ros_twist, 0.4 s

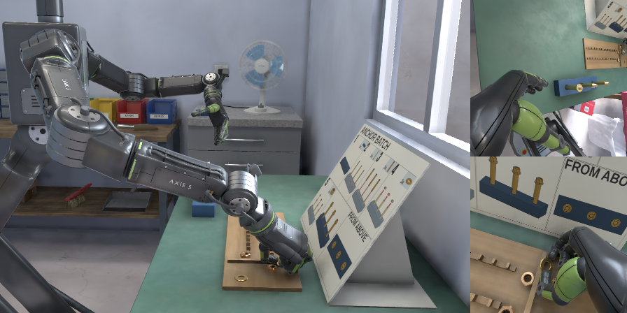R 500 -490 10, 5 42 -91, 94 -32 -10, 11, tips 18 28 107, 18 63 109, 6 44 67, -10 40 60, -21 39 54. L 466 182 189, -65 -67 -36, -68 31 66, 96, tips 15 12 123, 21 -106 124, 4 -106 125, -13 -107 122, -28 -104 102. Base. Camera 186 -1312 441, 24 94 -23, 97 -24 2

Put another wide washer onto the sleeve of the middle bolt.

right_twist: {linear: {x: 0.001, y: 0.001, z: 0.013}, angular: {x: 0.00, y: 0.00, z: 0.00}}
right_gripper: {position: 0.000}
right_thumb: {thumb_x: 0.000, thumb_y: 0.000, thumb_z: 0.000}
right_index: {index_x: 0.000, index_y: 0.000, index_z: 0.000}
right_middle: {middle_x: 0.000, middle_y: 0.003, middle_z: -0.004}
right_ring: {ring_x: 0.000, ring_y: 0.003, ring_z: -0.005}
right_little: {little_x: -0.001, little_y: 0.003, little_z: -0.003}
left_twist: {linear: {x: 0.000, y: 0.000, z: 0.000}, angular: {x: 0.00, y: 0.00, z: 0.00}}
left_gripper: {position: 0.096}
left_thumb: {thumb_x: 0.000, thumb_y: 0.000, thumb_z: 0.000}
left_index: {index_x: 0.000, index_y: 0.000, index_z: 0.000}
left_middle: {middle_x: 0.000, middle_y: 0.000, middle_z: 0.000}
left_ring: {ring_x: 0.000, ring_y: 0.000, ring_z: 0.000}
left_little: {little_x: 0.000, little_y: 0.000, little_z: 0.000}
cmd_vel: {linear: {x: 0.000, y: 0.000}, angular: {z: 0.000}}
